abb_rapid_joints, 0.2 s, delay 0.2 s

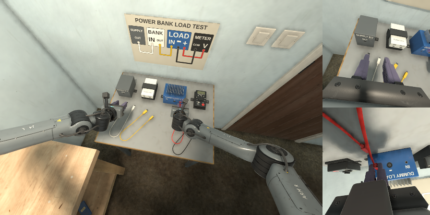R joints 48 25 -86 80 3 -62 -90, 629 -115 58, 77 -13 -63, 17 98 0, 10. L joints 81 52 -117 106 -9 -40 -74, 594 221 148, 75 -14 -65, -19 -98 0, 36. Torso joints 577. Base. Head 0 62. Camera 224 0 809, 47 0 -88, 0 -100 0
T_ROB_R: MoveAbsJ [47.9,25.3,-86.1,80.1,3.3,-62.3,-90.0], vmax, fine, tool0;
T_ROB_R: g_MoveTo 9.8;
T_ROB_L: MoveAbsJ [80.8,51.9,-117.0,105.6,-9.0,-39.6,-73.8], vmax, fine, tool0;
T_ROB_L: g_MoveTo 36.2;
Set_torso [576.7];
Set_base [0.0,0.0,0.0];
Set_head [0.1,62.1];

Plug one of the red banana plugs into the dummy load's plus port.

T_ROB_R: MoveAbsJ [48.5,23.9,-83.8,76.2,0.9,-59.9,-90.1], vmax, fine, tool0;
T_ROB_R: g_MoveTo 0.3;
T_ROB_L: MoveAbsJ [80.9,51.8,-116.9,105.4,-9.1,-39.4,-73.7], vmax, fine, tool0;
Set_base [0.1,-0.1,0.0];
